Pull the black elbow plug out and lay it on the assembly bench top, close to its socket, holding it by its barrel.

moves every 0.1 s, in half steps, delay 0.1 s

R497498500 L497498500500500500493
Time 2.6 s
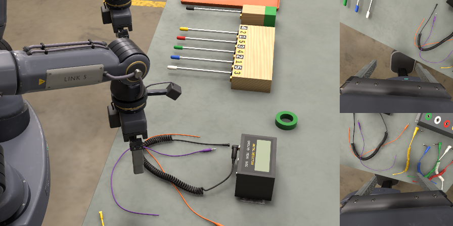C541 R477700446500600500521500402110e412621407 L464698540500600500521500402110e390621556

L507504490496496495500
L523514473493490488483
L537524460488486481500
L544530452485482476473
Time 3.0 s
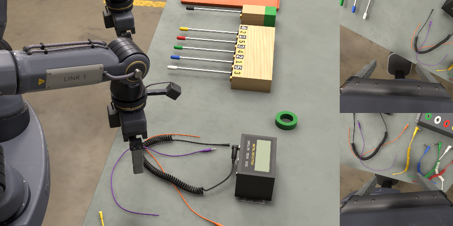C541 R477700446500600500521500402110e412621407 L468700537506600497525496403105e390621556

L549532446483480473500
L551532445483480473490
L551532445483478473500
L551532447483478473490
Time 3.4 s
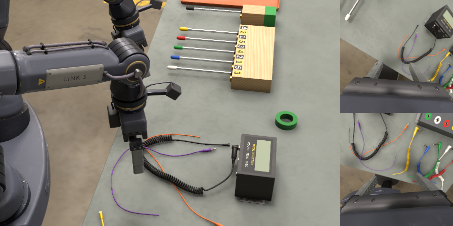C541 R477700446500600500521500402110e412621407 L480708524527595487538477410074e395621554

L552532446481478472500
L553530448483480473491
L552530449483480473500
L551530452484480472490
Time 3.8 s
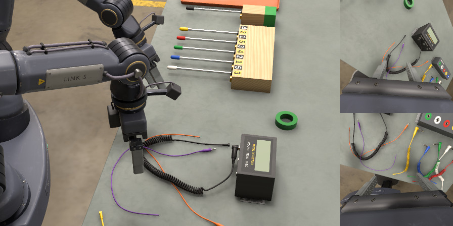C541 R477700446500600500521500402110e412621407 L490714515544588481544460419055e400622551

L551530452484478472500
L551530452483480473490
L553532451483480473500
L553532453483478473490
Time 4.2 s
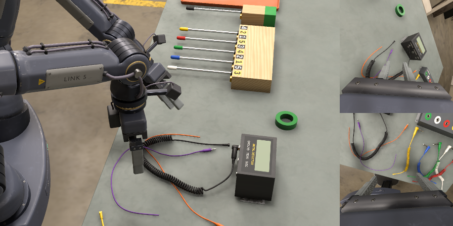C541 R477700446500600500521500402110e412621407 L501721504563575479546443432035e409623538

L552532456484478472500
L552530459484478472497
L555532459483480470500
L554532462483480470500
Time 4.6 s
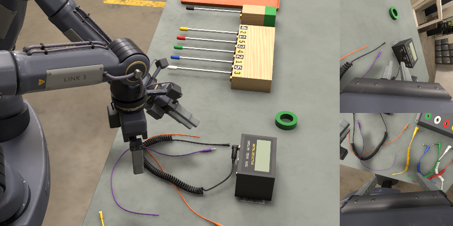C541 R477700446500600500521500402110e412621407 L514729494580557483542425449022e420633507

L555536467484478472500
L553536471483478473500
L548534477484482475500
L538528487487484480500
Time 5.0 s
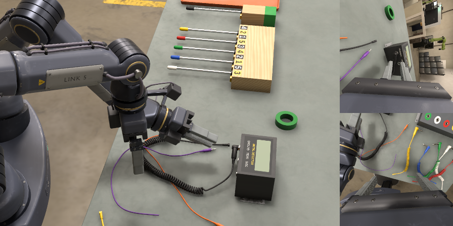C541 R477700446500600500521500402110e412621407 L526737487592539490533413464022e428650489

L524518495492490486500
L509508498
hold
hold
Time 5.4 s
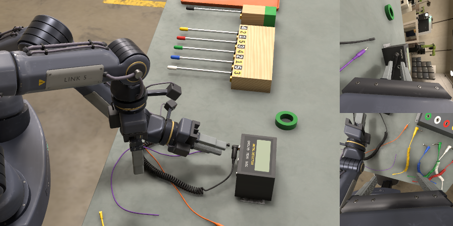C541 R477700446500600500521500402110e412621407 L529740486594533492529409469022e430656485

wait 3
L497496502
hold
hold
L501500502
L514508499507500500500
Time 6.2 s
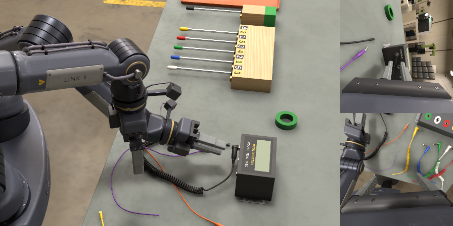C541 R477700446500600500521500402110e412621407 L529739487594533492529410469022e430656485

L529516499513500498500
L532516499510500497500
L527510500504498499500
L518504501
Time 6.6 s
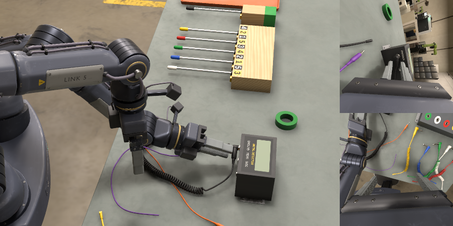C541 R477700446500600500521500402110e412621407 L535743486594532495528412463022e432662483

L511502502
hold
hold
L498498501500500500479
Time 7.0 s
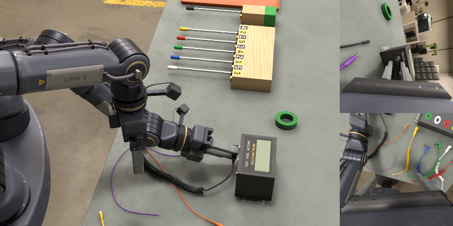C541 R477700446500600500521500402110e412621407 L537743486594532495529412463022e433663483

hold
hold
hold
hold
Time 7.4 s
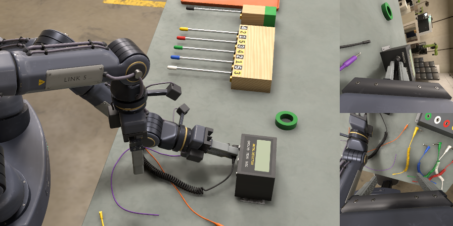C541 R477700446500600500521500402110e412621407 L537744486594533495529412463012e433663483

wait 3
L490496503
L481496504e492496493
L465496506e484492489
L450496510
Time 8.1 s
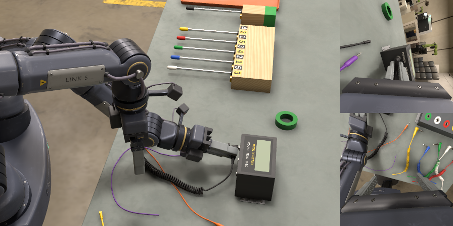C541 R478700446500600500521500402110e411621407 L536744486594532495528412463012e432662482

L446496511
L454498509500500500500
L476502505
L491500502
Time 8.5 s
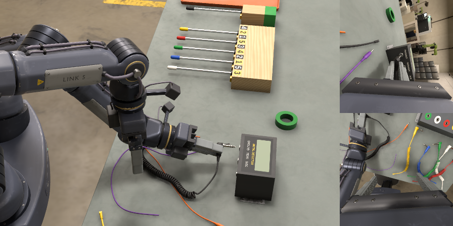C541 R477700446500600500521500402110e412622407 L527743488595532495528412463012e429659481

hold
hold
L495506504494494512507
L495512506489486526500
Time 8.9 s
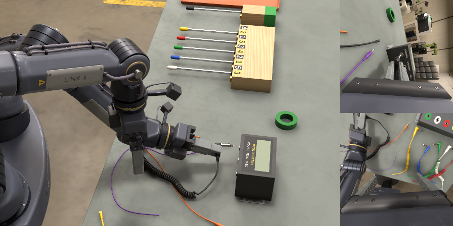C541 R477700446500600500521500402110e412622407 L527744488594533495529412463012e429659481

L495514506487484532500
L495516504485484534500
L495516504485484534500
L497514502487484532500
